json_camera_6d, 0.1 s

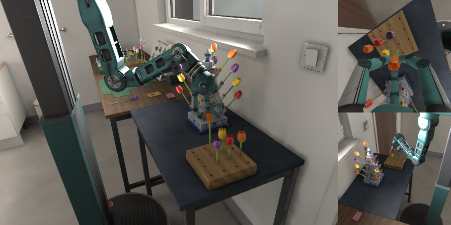R 146 9 812, 22 92 33, -76 -5 65, 24, tips 0 -20 153, 17 10 153, -18 11 152. Base. Camera 608, -7 -88 -46
{"arm": {"position": [0.146, 0.009, 0.812], "rotation": [-0.615, 0.398, -0.681, -0.756, -0.054, 0.652], "gripper": 0.024, "thumb": [0.000, -0.020, 0.153], "index": [0.017, 0.010, 0.153], "middle": [-0.018, 0.011, 0.152]}, "base": [0.000, 0.000, 0.000]}

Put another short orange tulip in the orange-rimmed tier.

{"arm": {"position": [0.135, -0.037, 0.835], "rotation": [-0.589, 0.396, -0.704, -0.764, 0.011, 0.645], "gripper": 0.009, "thumb": [0.000, -0.018, 0.151], "index": [0.014, 0.009, 0.151], "middle": [-0.016, 0.009, 0.151]}, "base": [0.000, 0.000, 0.000]}
